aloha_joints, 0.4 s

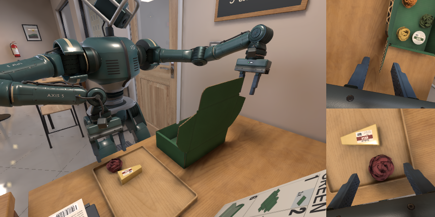R joints 83 66 -106 136 56 -75 86, 349 -236 872, 26 -3 -97, -15 -99 -1, 82. L joints 87 23 -56 43 77 -106 -79, 622 234 1051, -1 -23 -97, -99 13 -2, 41. Torso joints 395. Base. Camera 797 -419 1235, -64 65 -40, 72 69 -2
[1.514, 0.405, -0.986, 0.751, 1.341, -1.845, -1.385, 0.37, 1.447, 1.144, -1.848, 2.382, 0.979, -1.307, 1.499, 0.74, 0.395, 0.000, 0.000, 0.000]

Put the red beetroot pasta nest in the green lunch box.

[1.514, 0.405, -0.986, 0.752, 1.341, -1.845, -1.384, 0.37, 1.364, 1.115, -1.880, 2.331, 0.878, -1.256, 1.532, 0.57, 0.395, 0.000, 0.000, 0.000]
